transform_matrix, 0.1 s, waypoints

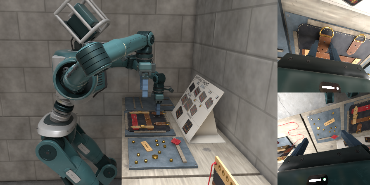R 333 -250 284, 0 0 -100, 0 100 0, 110. L 461 161 37, -1 0 -100, 0 -100 0, 35. Base. Camera 244 -1192 539, 7 96 -27, 100 -7 2
right matrix: -1.000 0.000 0.001 0.333 0.000 1.000 0.000 -0.250 -0.001 0.000 -1.000 0.284; gripper: 0.110
left matrix: 1.000 -0.002 -0.007 0.461 -0.002 -1.000 -0.005 0.161 -0.007 0.005 -1.000 0.037; gripper: 0.035
base: 0.000 0.000 0.000

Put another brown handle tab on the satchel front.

right matrix: -1.000 0.001 0.001 0.333 0.001 1.000 0.000 -0.250 -0.001 0.000 -1.000 0.284
left matrix: 1.000 -0.002 -0.005 0.461 -0.002 -1.000 -0.005 0.161 -0.005 0.005 -1.000 0.035; gripper: 0.025
